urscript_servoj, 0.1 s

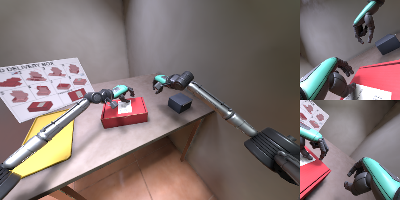R joints 63 42 -43 99 39 -54 27, 669 -149 977, 41 13 -90, 86 27 43, 6, tips 15 31 124, 16 62 125, 6 44 74, -10 40 66, -21 39 60. L joints 64 27 -51 78 73 -30 -19, 690 5 920, 40 -42 -82, -57 59 -58, 24, tips 15 -28 124, 23 -67 126, 7 -67 126, -10 -40 66, -21 -39 60. Torso joints 206. Base. Head -10 26. Camera 165 -16 1271, 80 -16 -58, -17 -98 3
servoj([1.0915, 0.7339, -0.7591, 1.7353, 0.6821, -0.9457, 0.4780]) # right
rq_move(238) # right
set_thumb([0.015, 0.031, 0.124]) # right
set_index([0.016, 0.062, 0.125]) # right
set_middle([0.006, 0.044, 0.074]) # right
set_ring([-0.010, 0.040, 0.066]) # right
set_little([-0.021, 0.039, 0.060]) # right
servoj([1.1105, 0.4657, -0.8899, 1.3563, 1.2703, -0.5244, -0.3319]) # left
rq_move(191) # left
set_thumb([0.015, -0.028, 0.124]) # left
set_index([0.023, -0.067, 0.126]) # left
set_middle([0.007, -0.067, 0.126]) # left
set_ring([-0.010, -0.040, 0.066]) # left
set_little([-0.021, -0.039, 0.060]) # left
set_torso([0.206])
set_base([0.000, 0.000, 0.0000])
set_head([-0.1782, 0.4480])

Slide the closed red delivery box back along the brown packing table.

servoj([1.0931, 0.7311, -0.7603, 1.7308, 0.6825, -0.9451, 0.4762]) # right
set_thumb([0.015, 0.031, 0.125]) # right
set_index([0.016, 0.061, 0.125]) # right
set_middle([0.006, 0.043, 0.074]) # right
set_ring([-0.010, 0.041, 0.065]) # right
servoj([1.1170, 0.4545, -0.8788, 1.2954, 1.3430, -0.5251, -0.4284]) # left
rq_move(174) # left
set_thumb([0.010, -0.022, 0.125]) # left
set_ring([-0.010, -0.040, 0.067]) # left
set_little([-0.021, -0.039, 0.059]) # left
set_base([0.000, 0.000, -0.0003])
set_head([-0.1752, 0.4501])
